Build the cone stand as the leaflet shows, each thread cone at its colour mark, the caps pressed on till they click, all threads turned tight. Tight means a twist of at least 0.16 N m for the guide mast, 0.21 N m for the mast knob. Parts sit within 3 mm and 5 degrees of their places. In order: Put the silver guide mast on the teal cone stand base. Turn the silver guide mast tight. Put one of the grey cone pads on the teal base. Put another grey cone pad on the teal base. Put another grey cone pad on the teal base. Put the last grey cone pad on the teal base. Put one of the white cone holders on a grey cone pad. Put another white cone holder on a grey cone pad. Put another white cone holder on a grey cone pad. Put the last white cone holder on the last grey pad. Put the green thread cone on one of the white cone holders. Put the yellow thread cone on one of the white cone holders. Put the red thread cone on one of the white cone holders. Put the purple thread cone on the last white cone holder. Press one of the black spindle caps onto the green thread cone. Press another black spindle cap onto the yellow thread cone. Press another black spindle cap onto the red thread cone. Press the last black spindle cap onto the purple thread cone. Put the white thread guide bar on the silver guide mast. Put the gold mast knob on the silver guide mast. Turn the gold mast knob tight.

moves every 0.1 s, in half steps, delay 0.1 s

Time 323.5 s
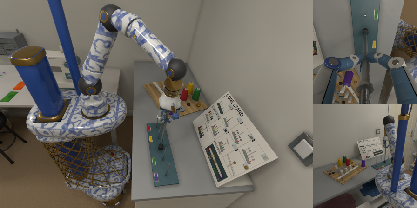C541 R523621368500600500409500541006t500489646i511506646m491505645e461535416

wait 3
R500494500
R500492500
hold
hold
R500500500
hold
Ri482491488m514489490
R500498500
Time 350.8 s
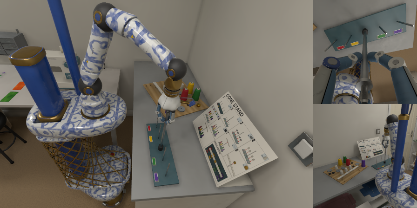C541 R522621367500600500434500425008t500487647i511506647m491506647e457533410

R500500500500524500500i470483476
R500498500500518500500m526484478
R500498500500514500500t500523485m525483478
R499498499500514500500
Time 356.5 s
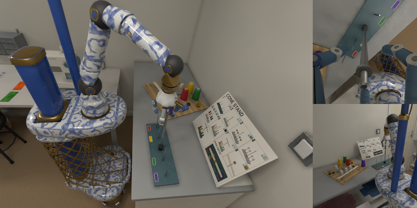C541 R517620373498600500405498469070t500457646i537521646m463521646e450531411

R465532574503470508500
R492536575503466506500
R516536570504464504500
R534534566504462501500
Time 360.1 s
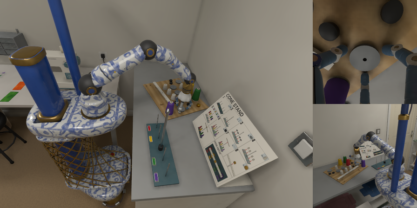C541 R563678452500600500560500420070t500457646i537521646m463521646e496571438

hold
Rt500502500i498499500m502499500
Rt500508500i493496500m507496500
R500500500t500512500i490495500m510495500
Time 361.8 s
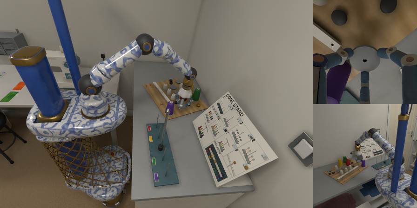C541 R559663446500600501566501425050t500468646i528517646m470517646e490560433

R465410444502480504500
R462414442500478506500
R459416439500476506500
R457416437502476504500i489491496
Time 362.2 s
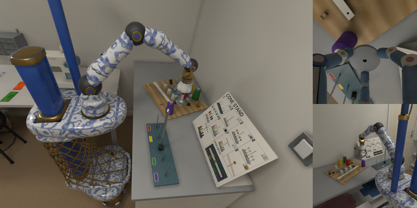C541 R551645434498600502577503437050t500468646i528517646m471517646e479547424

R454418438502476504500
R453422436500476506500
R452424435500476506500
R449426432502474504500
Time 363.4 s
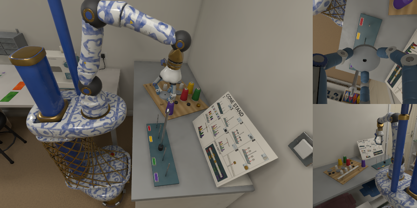C541 R518602388491599505599509495050t500468646i528516646m471517646e446530407

R460480420504462501500
R468492423503462500500
R475504430501462499500
R483516434503462497500
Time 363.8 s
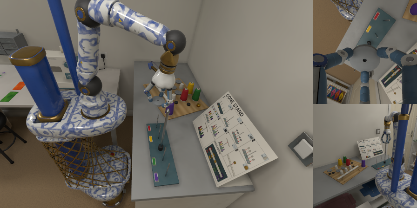C541 R510600372490599505597508524050t500468646i528516646m471517646e444529405

R490524441503462497500
R497534445501462496500
R503540450501464496500
R507548455501464493500
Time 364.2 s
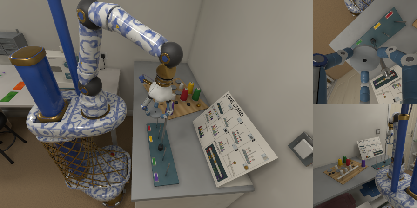C541 R509607360491600505586505550050t500468646i528516646m471517646e448531401

R514554459501462493500
R522560465500462494500
R528566471498462493500
R533572479497462492500
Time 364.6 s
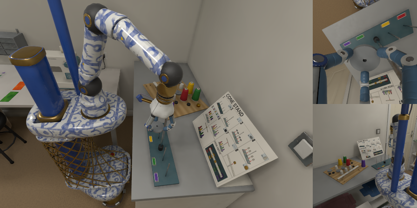C541 R513620352494600504569501572050t500468646i528516646m471517646e455533397

R538576483497464492500
R544582492497464492500
R545584496496466493500
R535572500497474494500
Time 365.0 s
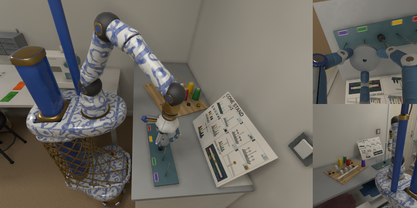C541 R522638349498600501547500588050t500468646i528516646m471517646e465539392

R523556502498486496500i489491496m511491496
R510530501497494497500
hold
hold
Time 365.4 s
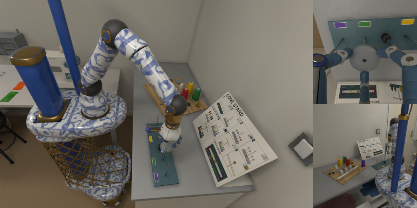C541 R525645349499600500541500591050t500467646i528516646m470516646e469541391

hold
hold
R500502503
R499504504
R500506503
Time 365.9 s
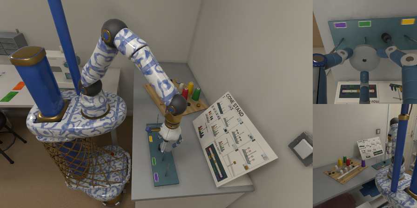C541 R525646350500600500541500591050t500467646i528516646m470516646e468541391

R500508503
R499508501
R499508501
R500508500
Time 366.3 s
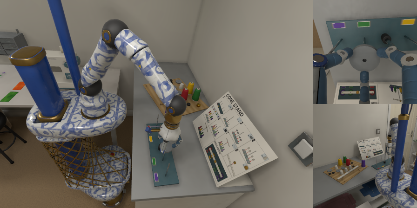C541 R525647350500600500541500591050t500467646i528516646m470516646e469541391

R500508500
R500506500
hold
hold
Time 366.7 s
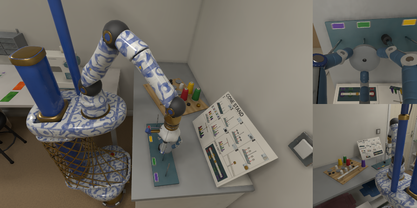C541 R525649350500600500541500591050t500467646i528516646m470516646e470542390

hold
R500520500
R500542500
R500556500
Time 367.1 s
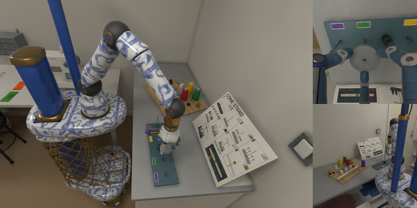C541 R525653350500600500541500591050t500467646i528516646m470516646e472543389

R499560499
R499562499
R500560500
R500550500
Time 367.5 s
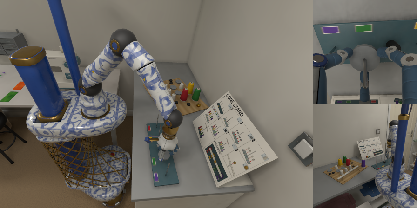C541 R525667350499600500541500591050t500467646i529516646m470516646e477549386

R500536500
R499520501
hold
hold
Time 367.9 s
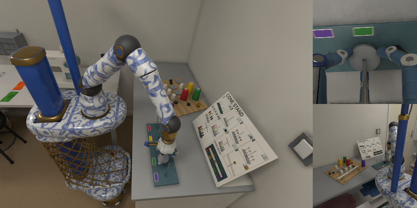C541 R525672350500600500541500591050t500467646i529516646m470516646e479551384

hold
Rt500506498i495495498m506496498
Rt500501500i499500500m501500500
Rt500499500i501501500m499500500
Rt500499500i501501500m498501500
Rt500498500i502501500m498501500
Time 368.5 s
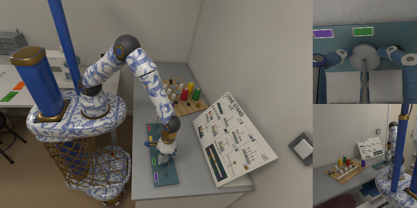C541 R525672350500600500541500591053t500466647i530517646m469517646e479551385

Rt500498500i502501500m498501500
Rt500493500i506504500m494503500
Rt500493500m495503500
Ri505503500
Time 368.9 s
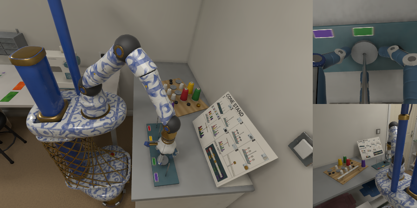C541 R525672350500600500541500591063t500461647i534519646m465519646e479551385

hold
R494490500501500499500
R485474505504498498500
R465462514507498498500
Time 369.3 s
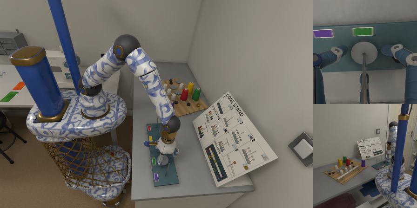C541 R524670350500600501541499591069t500457647i537521646m463521646e477549385

R443458523510498495500
R427458530514498494500e432452513
R418454538514498494500
R422452547513498495500
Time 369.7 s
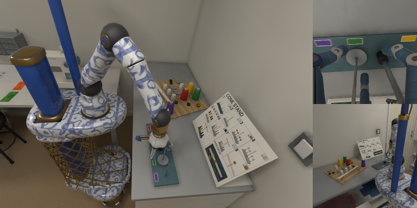C541 R511661356504600508539491592069t500457647i537521646m463521646e463539388

R431452556511500500500
R451454569
R474458586503502503500
R500462599502500504500
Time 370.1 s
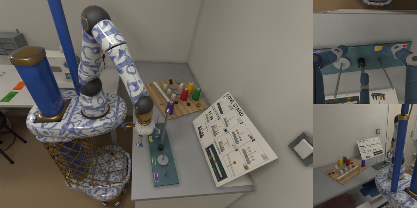C541 R499651370506599513539485591069t500457647i537521646m463521646e448531398

R520470604499498504500
R534478604499496504500
R542482604497494503500
R545486603497494503500
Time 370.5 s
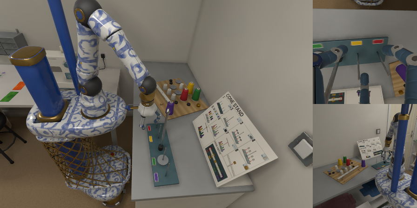C541 R504645391504599511538488592069t500457647i537521646m463521646e444529405

R545492601499492501500
R547496599499492501500
R548498601497492500500
R548500603497492500500
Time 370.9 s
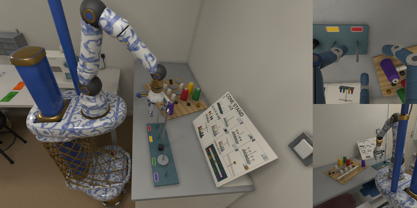C541 R514644412501600508533492594069t500457647i537521646m463521646e450531409

R548504603499492499500
R547506602499492499500
R548510601499492499500
R548512601499490499500
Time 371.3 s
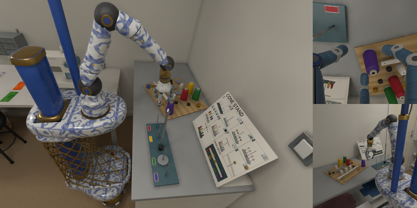C541 R524645434501600506527494596069t500457647i537521646m463521646e462535414

R548516601499490499500
R551518601499492499500
R551522598499492499500
R549526596499492499500
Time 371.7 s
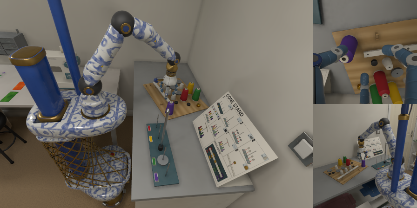C541 R535648456500600503521497598069t500457647i537521646m463521646e475544424

R549530596499492499500
R552534593499492499500
R552538591499494499500
R552544588500494497500
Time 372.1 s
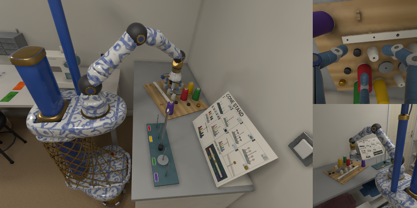C541 R546655476499600501515499599069t500457647i537521646m463521646e487558437

R553550586500494497500
R553552581
R550556575501496499500
R541554558501496499500
